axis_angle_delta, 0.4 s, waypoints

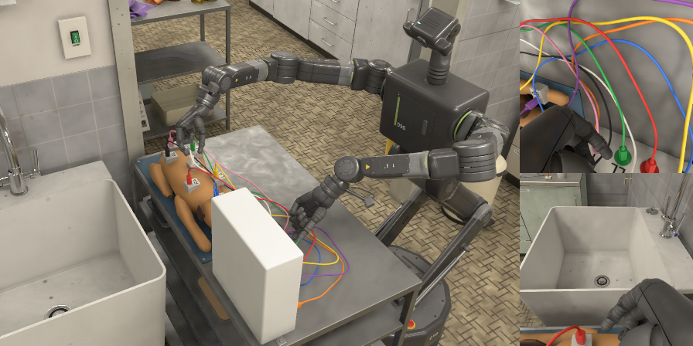R 736 -276 201, 15 52 -84, 90 -43 -10, 13, tips 15 27 125, 15 67 125, 6 43 73, -10 41 65, -22 39 59. L 647 123 126, 86 31 -40, 8 70 71, 12, tips 15 -27 124, 15 -66 125, 6 -44 75, -10 -40 67, -22 -39 59. Base. Camera 1388 915 1141, -48 -64 -60, -81 58 4

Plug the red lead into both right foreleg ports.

right position: -4.2 0.3 4.2; rotation: 0.17 0.90 0.40 0.2; gripper: 0.0; thumb: 0.1 0.9 -0.2; index: 0.1 -0.7 -0.2; middle: 0.0 0.0 0.0; ring: 0.0 0.0 0.0; little: 0.0 0.0 0.0
left position: -7.5 0.3 2.7; rotation: 0.12 0.84 0.53 0.3; gripper: 0.0; thumb: 0.1 -1.3 -0.3; index: 0.1 1.2 -0.3; middle: 0.0 0.0 -0.3; ring: 0.0 0.0 -0.2; little: 0.1 0.0 -0.1
base: 0.0 0.0 0.0
